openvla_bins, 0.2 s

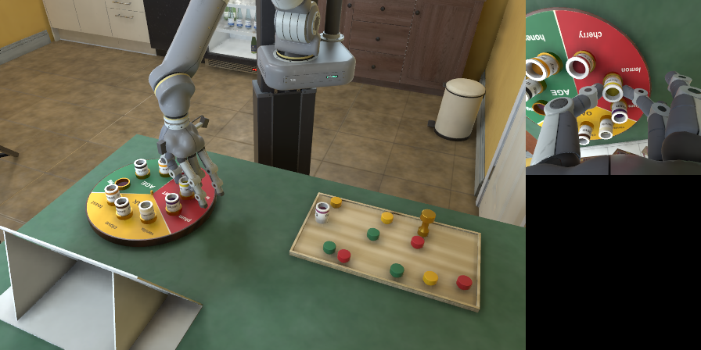R -206 16 1128, 0 80 60, 78 38 -50, 27, tips 0 -27 175, 30 95 176, 0 23 178, -30 95 176. Base. Camera 769, -1 -80 -60

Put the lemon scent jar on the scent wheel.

128 131 130 128 128 128 21 128 128 128 128 128 128 128 128 128 128 128 128 128 128 128
